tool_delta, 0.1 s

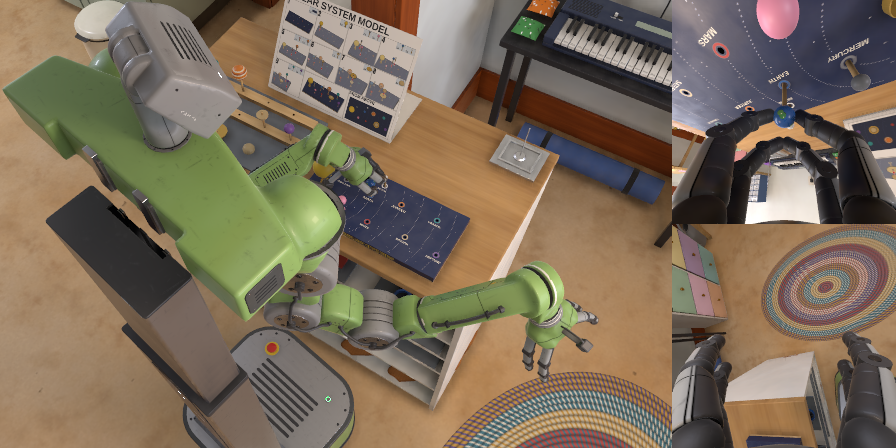R 398 1184 440, 42 91 -3, -68 29 -67, 126, tips 18 -74 147, 18 74 147, -18 74 147, -18 -74 147. L 57 1314 929, 49 84 23, -42 0 91, 18, tips 18 17 146, 18 -17 146, -18 -5 146, -18 4 146. Base. Camera 2260, -3 85 52, 100 3 0

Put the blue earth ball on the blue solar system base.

R500500500500500500500 L501500502500500500485t500478489i500531485m500529481r500470480 B500500500
